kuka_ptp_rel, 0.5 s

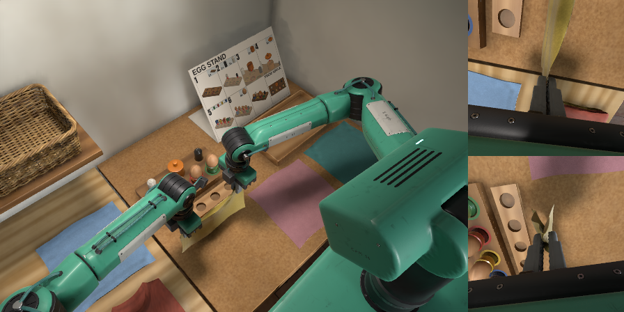R joints 74 42 -89 113 -106 85 -19, 514 -163 149, 2 0 -100, -100 0 -2, 8. L joints 79 25 -96 106 77 -83 -8, 510 43 146, 0 0 -100, -100 0 0, 2. Torso joints 720. Base. Camera 90 266 1070, 44 -43 -79, -69 -72 1

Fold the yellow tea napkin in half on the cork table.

R: PTP_REL {A1 -2.73, A2 1.97, A3 -2.04, A4 6.31, A5 -8.37, A6 -2.33, A7 5.46}
R: GRIP(5.3)
L: PTP_REL {A1 -1.87, A2 0.67, A3 -2.57, A4 6.10, A5 -8.28, A6 1.38, A7 6.73}
L: GRIP(1.2)
